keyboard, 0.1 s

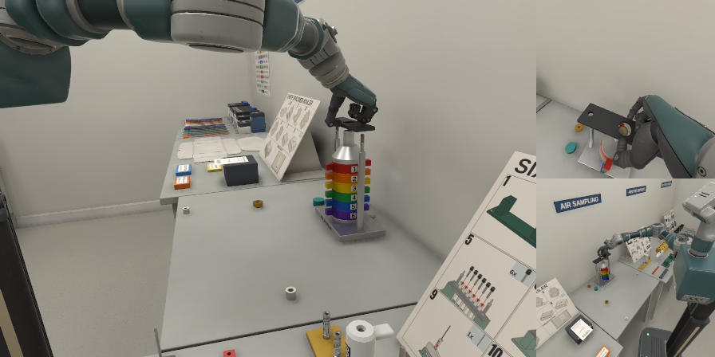R 177 145 794, -5 94 35, 99 -1 17, 23, tips 17 20 107, 17 72 108, 6 45 63, -10 43 56, -22 42 51. Base. Camera 388, -2 31 95, 100 5 0

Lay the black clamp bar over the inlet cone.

> f2 x16
